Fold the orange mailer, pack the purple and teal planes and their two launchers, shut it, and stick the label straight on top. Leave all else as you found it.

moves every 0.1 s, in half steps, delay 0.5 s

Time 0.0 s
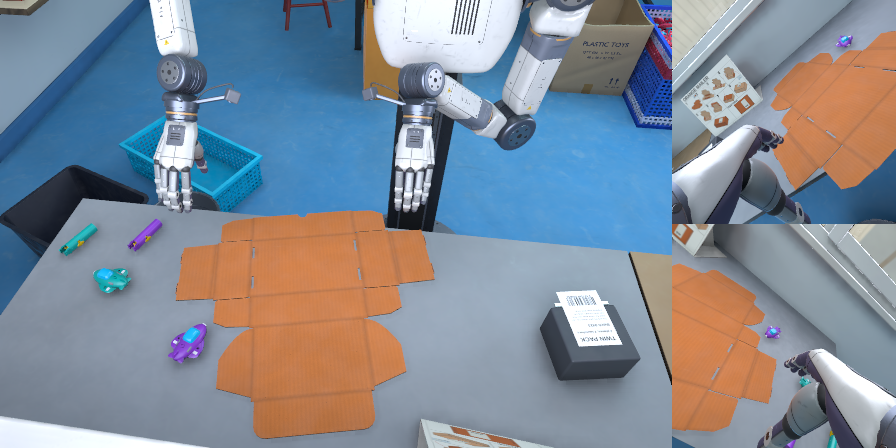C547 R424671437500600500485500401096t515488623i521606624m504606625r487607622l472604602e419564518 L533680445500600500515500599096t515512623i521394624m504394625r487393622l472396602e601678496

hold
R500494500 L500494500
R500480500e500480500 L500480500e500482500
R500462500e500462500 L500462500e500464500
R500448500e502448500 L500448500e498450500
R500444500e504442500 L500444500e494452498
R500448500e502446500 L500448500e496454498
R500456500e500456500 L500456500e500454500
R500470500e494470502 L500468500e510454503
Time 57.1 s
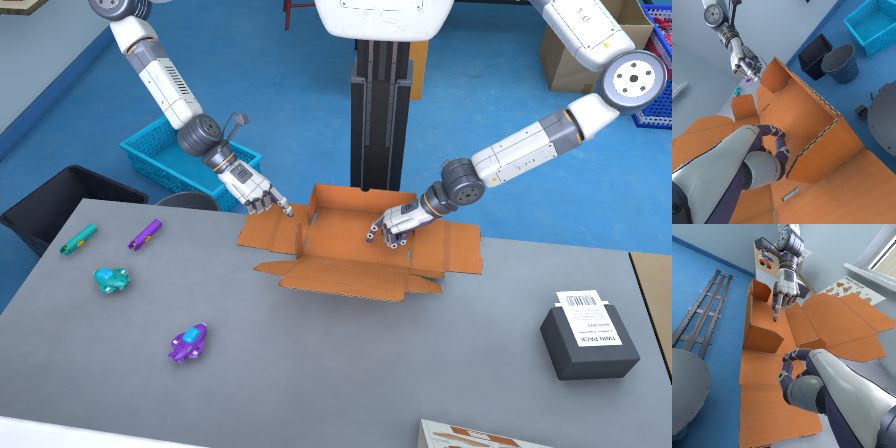C547 R455702452519598507577490437000t532578595i529609621m505540564r490538559l478538554e386606511 L530709427494598483599503484000t533422595i529390620m505460564r490462558l478462554e623616438

R486512423530542452500e561586487
R490510445521530464500e547560488
hold
hold
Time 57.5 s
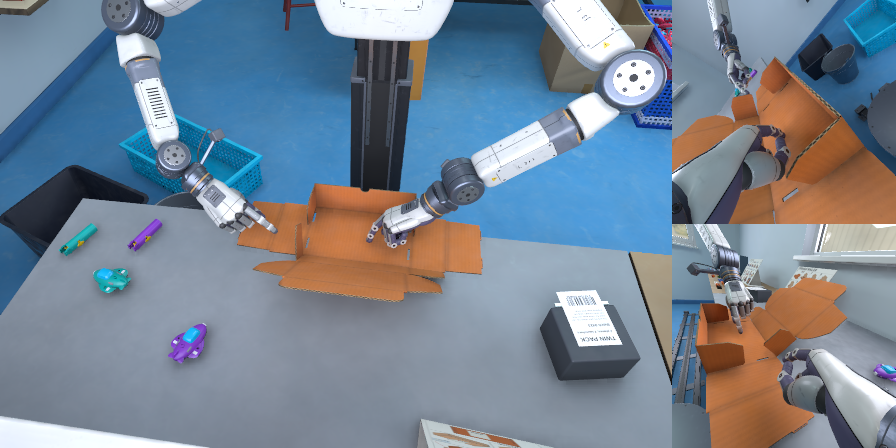C547 R451702440552584516552484416000t532578595i529609621m505540564r490538559l478538554e391616510 L530709427494598483599503484000t533422595i529390621m505460564r490462558l478462554e623615438

hold
Li501504502
Rt500499501i499500500
Rt500488512i498500501m500499508r500499502
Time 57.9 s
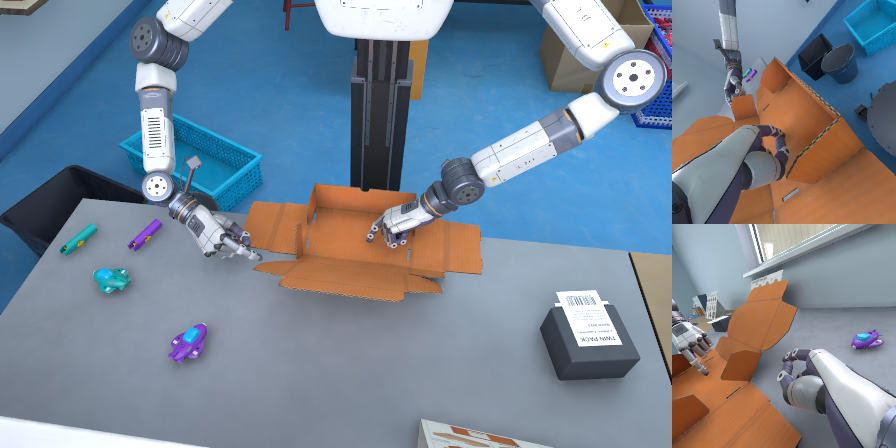C547 R450703425579560513524489403000t532578595i529609621m505540564r490538559l478538554e401631507 L530709427494598483599503484000t533422595i529390621m505460564r490462558l478462554e623615438

Rt495460529i495498502m500505535r500497521l501496509
Rt489433530i494497503m499531555r498519554l500502535
Rt487428516i494496502m498564549r498552559l496532552
Rt487450501m499559525r498564538l491563539 Li502503501
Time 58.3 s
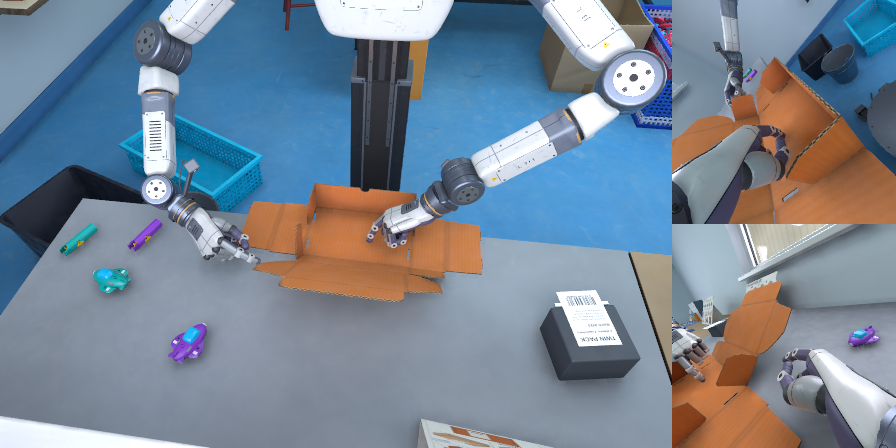C547 R450703425580558512522489403000t532578595i529609621m505540564r490538559l478538554e402632507 L530709427494598483599503484000t533422595i529390621m505460564r490462558l478462554e623615438

Rt492472495r499546510l494563511
Rm500513499r500520499l499534495
Rr500512498l501513494
Rm500502500
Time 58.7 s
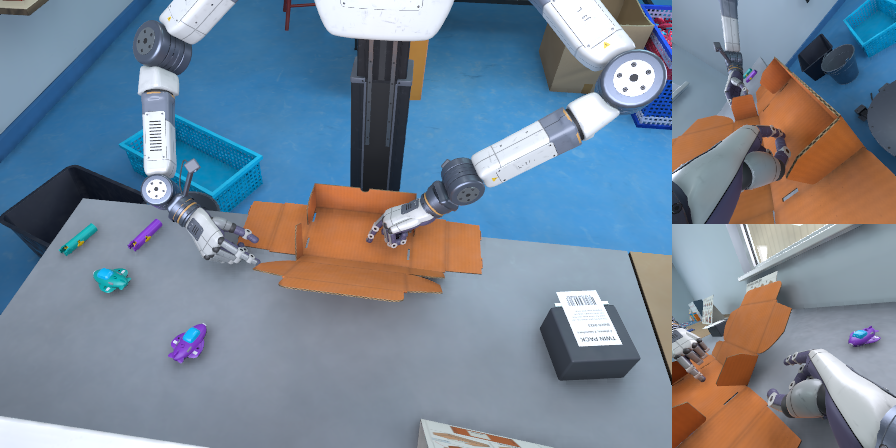C547 R450703425580559512522489403020t528542623i524609623m505545600r490535585l480533568e402632507 L530709427494598483599503484000t533422595i529390622m505460564r490462558l478462554e623615438

hold
R502502498t500502501i501500500m500497500r500498499l500499500 Li501503500
R508506495l500499501
R514508495t500505501i500498500m500495500r500496500l500498501e512514503
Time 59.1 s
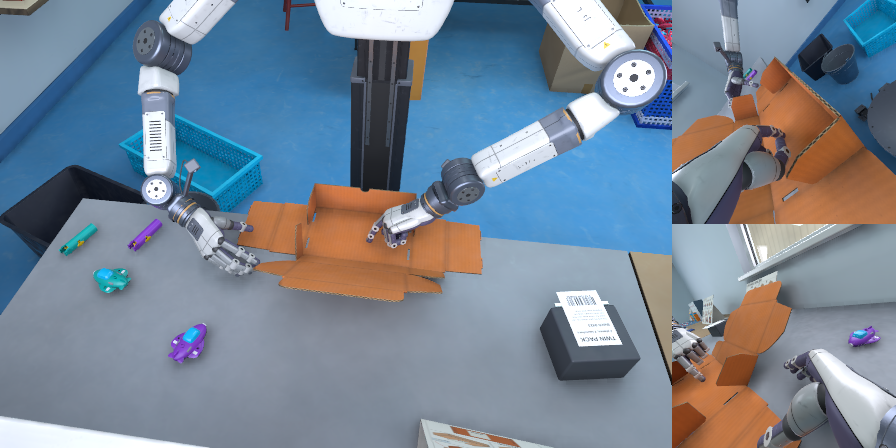C547 R450703425580559512522489403096t515489623i521603625m504605625r488600623l472599605e402632507 L530709427494598483599503484000t533422595i529390622m505460564r490462558l478462554e623615438

R518508495t500503501m500499500r500497500l500498501e514518505 Li501504502
R518508495t500512503i500495501m500496500r500495500l500496502 Li501503501
R518508495t500504500i500501499m500496500l500500501 Li501504502
R516508495i500504498m500495500r500495500l500496502
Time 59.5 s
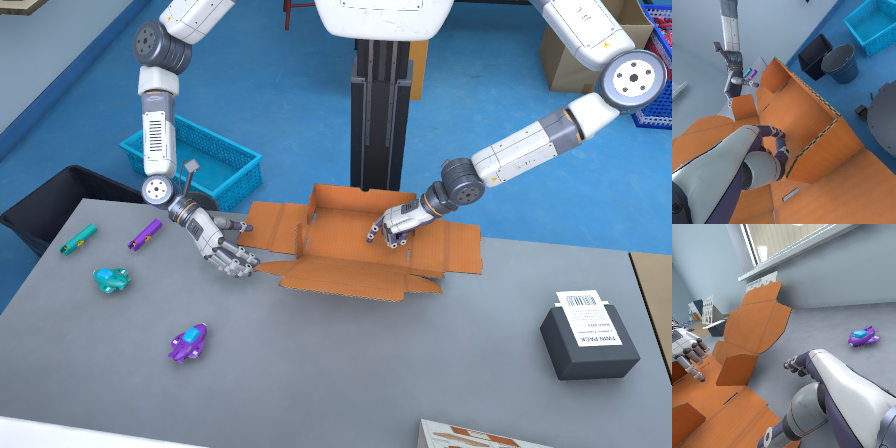C547 R450703424580559512522489403096t515489623i521602625m504605625r488605622l472602603e402632507 L530709427494598483599503484000t533422595i529390621m505460564r490462558l478462554e623615438

R520508494i500506498m500495500l500499501 Li501505502
R524508494t500502499i500498498m500495500r500495500l500495502 Li501504502
R532508494t500504500m500495500
R546508493t500505500i500496498m500496500r500496500l499497501
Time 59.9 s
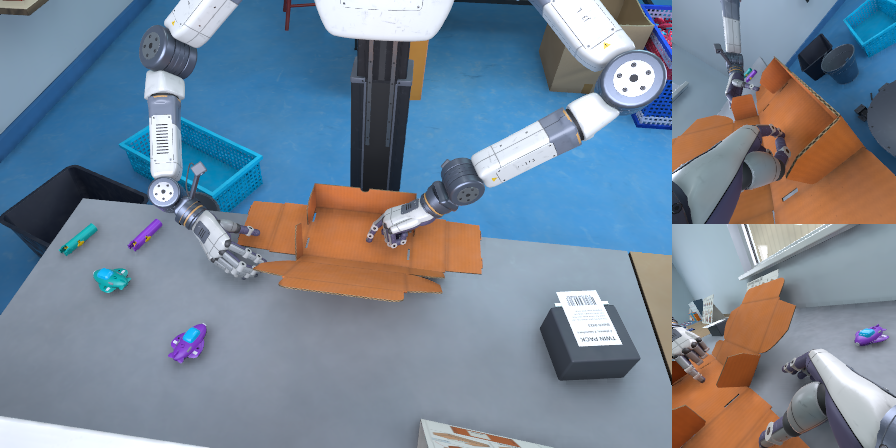C547 R453705424580559512522489403085t515497626i521594628m504601625r488599621l472600605e404635507 L530709427494598483599503484000t533422595i529390621m505460564r490462558l478462554e623616438

R568508493t500508501i500504500m500497500
R576506492t500519500i500497501m500494500 Li502504501
R568506495t501524499i500492501m500493500
R548498502502500498500t500512499i500494500m500496500l497501500
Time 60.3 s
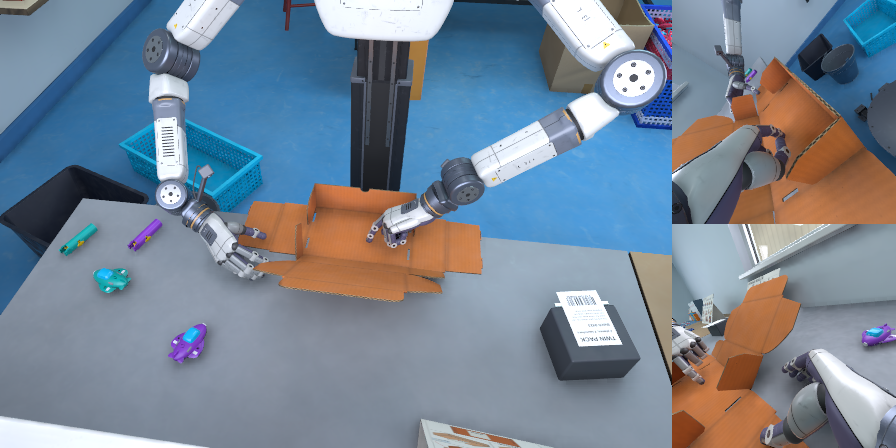C547 R457706422580559511522489403080t515499624i521593627m504594625r488594621l474595607e406636506 L530709427494598483599503484000t533422595i529390621m505460564r490462558l478462554e623615438

R534486519t499486500i500501499m500503500l496502500
R522480528498502496500t499483500i500502499m500503500r499497500l496500500e486490527
R518484529494502494500i501501499
R516492523490502495500t500498499i502497499m500498500r500496500l499499500
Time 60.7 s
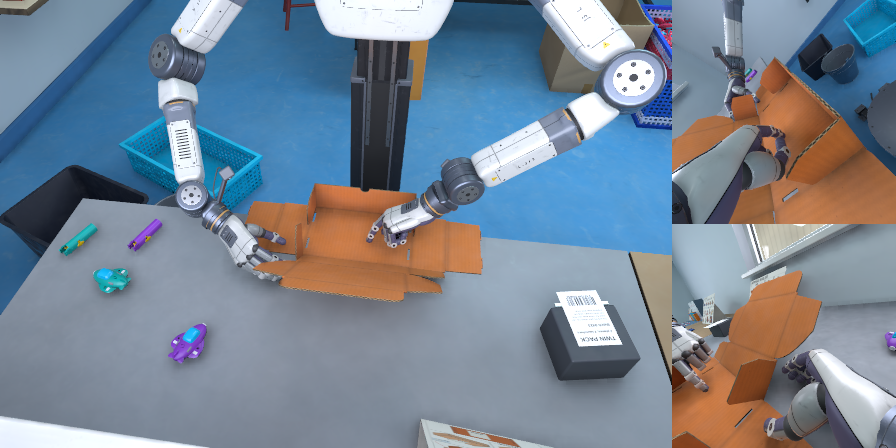C547 R469706421580559511522488403062t515513625i521591627m504588625r489592621l476591608e408639506 L530709427494598483599503484000t533422595i529390621m505460564r490462558l478462554e623615438

R513498519488502495500t500501500l500502499
R509502519486502495500t500503500i501499500m500499500r500495500l500498500 Li501503501
R506506520487502493500t500508500i500498501m500499500l500498499
R509506515481510493500t501516500i500493501m500497500e546536553
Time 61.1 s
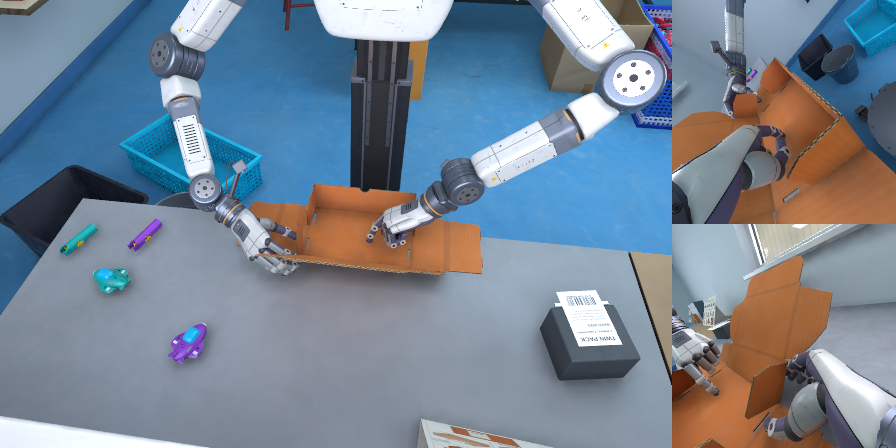C547 R474703424581558509520487403067t515507625i519589626m504589625r488590621l472590609e408639508 L530709427494598483599503484000t533422595i529391621m505460564r490462558l478462554e623615438

R515502509469526494500t502525497i500486500m500494499e584554582
R520504504466538497500t502526495i500484499m500493499e610560596
R523508506478540498500t501513497i500490499m500497499e611548586
R520514504492534501500t500506499i500488499m500490500r500489500l500489500e589532561
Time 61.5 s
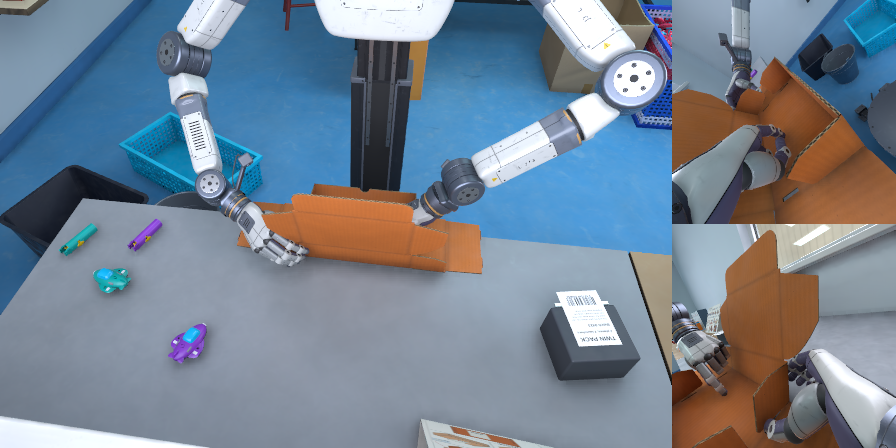C547 R476703428583556502518478404065t515508624i521589625m504587625r488585621l473585610e410641515 L530709427494598483599503484000t533422595i529390621m505460564r490462558l478462554e623615438

R512518503t500497501i501492499r500487500l500488500
R506518500t499494502i501494499m500494500r500489500l500490500
R502516500500500500500t499492502i500495500r500495500l500495500
Rt499493502i500496500 Li502504502
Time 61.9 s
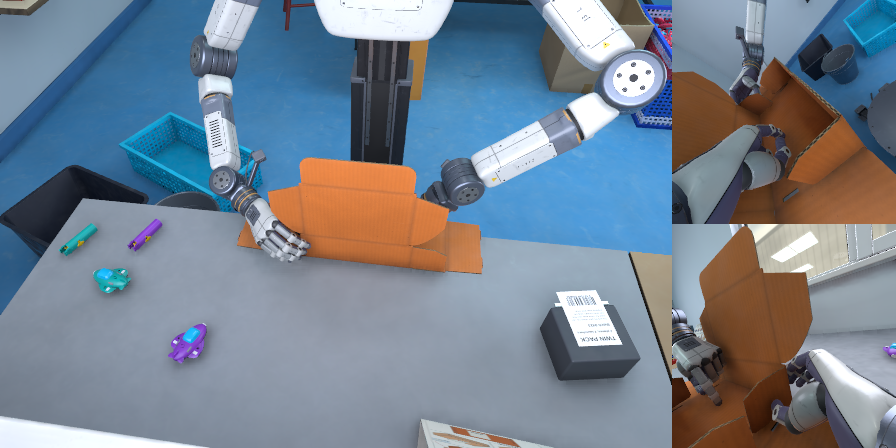C547 R479703428584552482504463407034t516531622i520579625m504581625r487583621l473585609e423650528 L530709427494598483599503484000t533422595i529390621m505460564r490462558l478462554e623615438

R500506502t500494501i500497500
Rt500495501i500497500m500501501
Ri500498500 Ll501501501
Rt500497501 Li502503501
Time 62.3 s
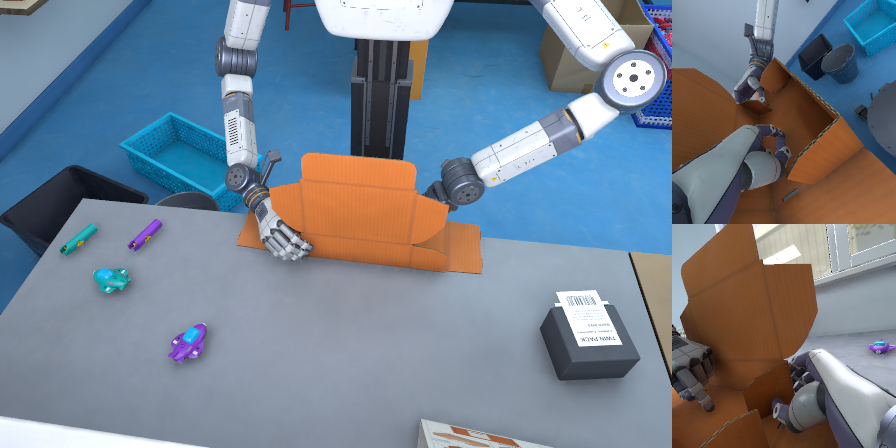C547 R481706428580551468490459409027t516532622i521576625m504572625r487571621l473573609e435654535 L530709427494598483599503484000t533422595i529390621m505460564r490462558l478462554e623615438

Rt500497501 L508510499
L528486498502494496500
Rt499496500m500501500 L554456494506488498500i502503501l500499500
L579444488506488500500
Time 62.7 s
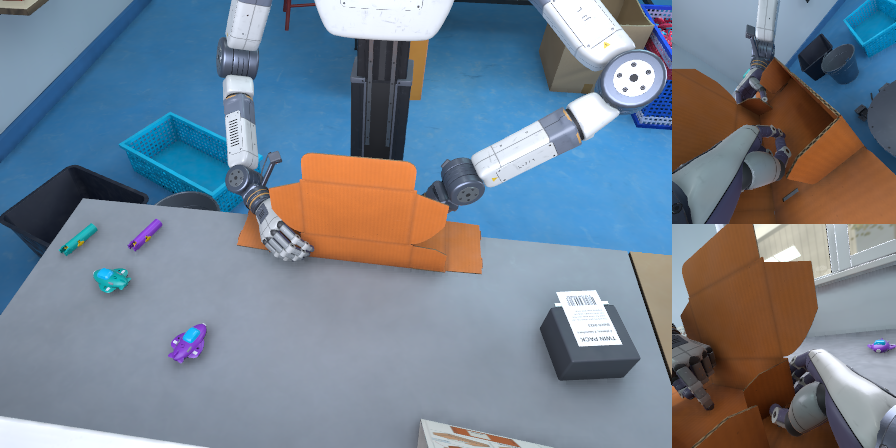C547 R481706428580551468490459409034t515526624i521577626m504573625r487570621l473571609e436654535 L530709427494598483599503484000t533422595i529390622m505460564r490462558l478462554e623615438

L591454487504496502500i499499499
L587476487502502500500i498498499
L577490482500504500500e526440502
L569498483502506498500e534476525
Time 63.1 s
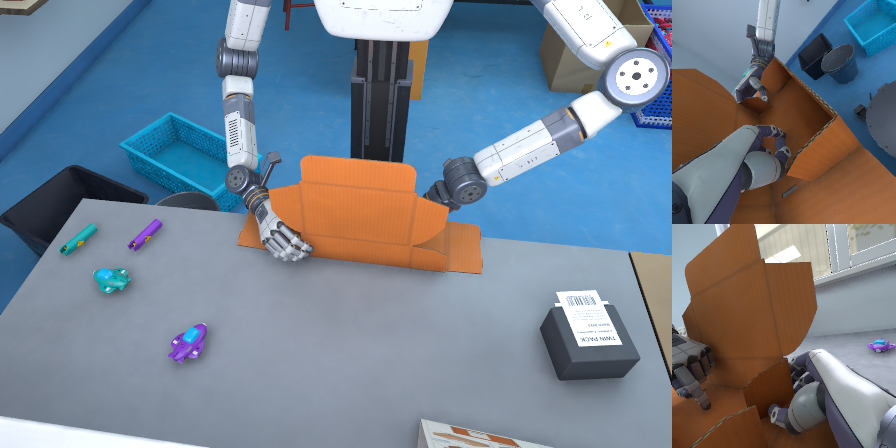C547 R481706428580551468490459409035t517525624i521577626m504573625r487570621l473571609e436654535 L533708427495599484599503486000t533422595i530392622m505460564r490462558l479463555e624615438

L577500478502508496500e546498549
L590498475506510494500e546504555
L593494459509512487500e529494532
L586492443515514481500e504490502
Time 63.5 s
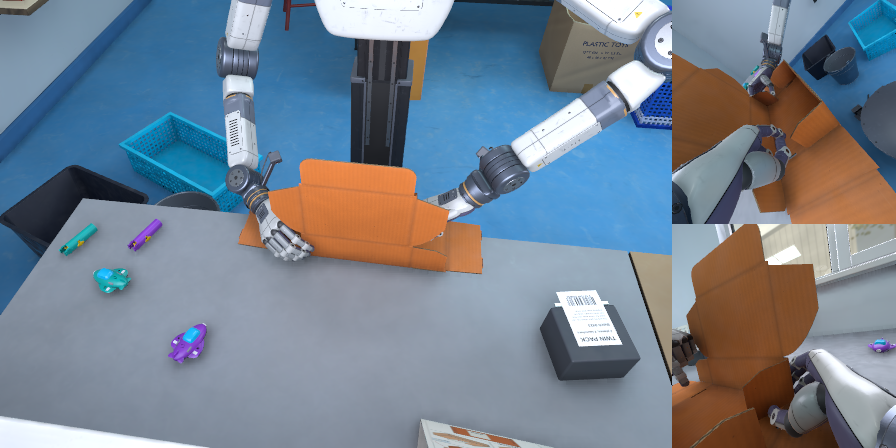C547 R481706428580551468490459409037t517523624i521576626m504574625r487570621l473571609e436654535 L549699425495599486599504489000t533422595i529391622m505460564r490462558l478462555e635600440

Ri500498500 L558492421516514479500e473490464
L525496408519512481500e447504442
L493500404515510485500e431516431
L473502412513510491500e425522436
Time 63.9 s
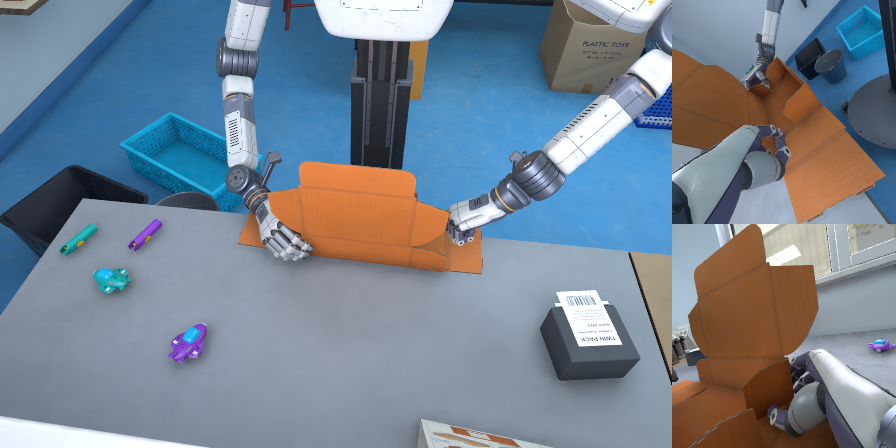C547 R481706428580551468490459409038t517523624i521577626m504574625r487570621l473571609e435654535 L565699421497599488599501484000t533422595i529391622m505460564r490462558l478462555e642598447

L459508435512510501500
L449512460513510515500
L449516492512508525500
L455516513510504529500
